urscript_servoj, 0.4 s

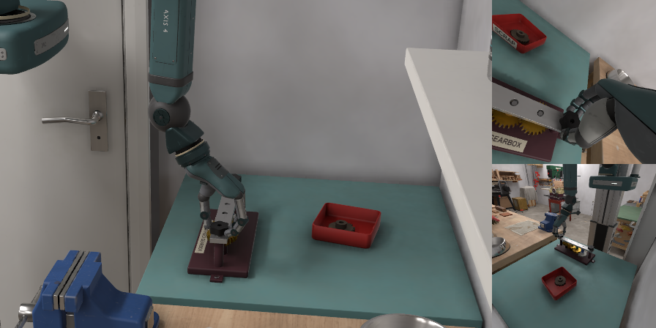R joints 13 64 119 -34 4, 489 -81 100, -8 6 -99, 96 -28 -10, 28, tips 12 25 124, 22 67 126, 4 68 125. Torso joints 936. Camera 639 -1455 775, -7 93 -37, 100 9 3
servoj([0.2268, 1.1201, 2.0697, -0.5982, 0.0697])
rq_move(180)
set_thumb([0.012, 0.025, 0.124])
set_index([0.022, 0.067, 0.126])
set_middle([0.004, 0.068, 0.125])
set_torso([0.936])

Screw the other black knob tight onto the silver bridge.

servoj([0.2534, 1.1330, 2.0898, -0.6533, 0.3551])
rq_move(219)
set_thumb([0.021, 0.056, 0.113])
set_index([0.020, 0.046, 0.118])
set_middle([0.004, 0.059, 0.122])
